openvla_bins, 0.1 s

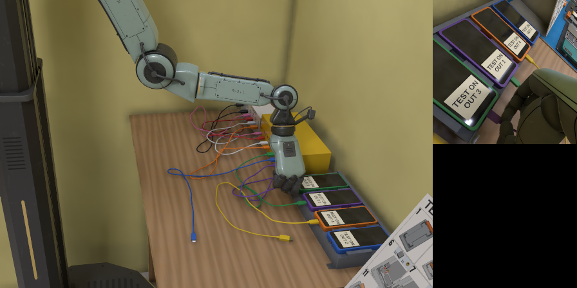R 190 122 1410, -16 70 70, 24 71 -66, 0, tips 20 48 130, 25 63 132, 8 54 76, -13 52 68. Base. Camera 830, 5 -87 -49

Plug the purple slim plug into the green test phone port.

127 128 128 128 128 128 0 128 128 128 128 128 128 128 128 128 128 128 128 128 128 128
